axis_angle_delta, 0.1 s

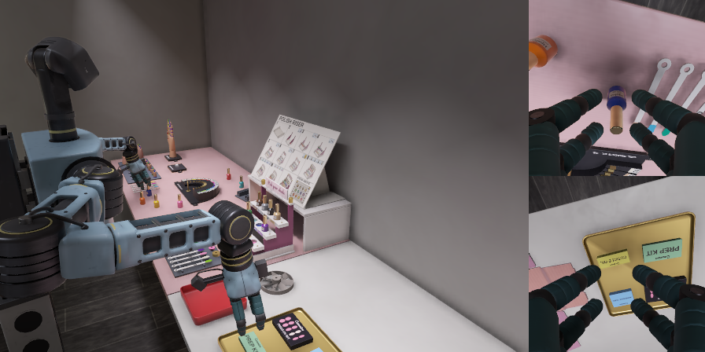R 265 -503 941, 12 -4 -99, 34 94 0, 28, tips 19 -22 131, 19 22 131, -19 22 131, -19 -22 131. L 418 700 825, 26 2 -97, -7 100 0, 26, tips 18 21 131, 19 -21 131, -19 -21 131, -19 21 131. Base. Camera -46 -1023 1458, 53 78 -33, 82 -57 -1

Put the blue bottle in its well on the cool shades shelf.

right position: 0.0 0.0 0.0; thumb: 0.0 0.0 0.0; index: 0.0 0.0 0.0; middle: 0.0 0.0 0.1; ring: 0.0 0.1 0.0
left position: 0.0 0.0 -0.8; rotation: 0.55 0.03 0.84 0.2; gripper: 2.6; thumb: 0.0 0.0 0.0; index: 0.0 0.1 0.0; middle: 0.0 -0.1 0.0; ring: 0.0 0.1 0.0
base: 0.0 0.0 0.0
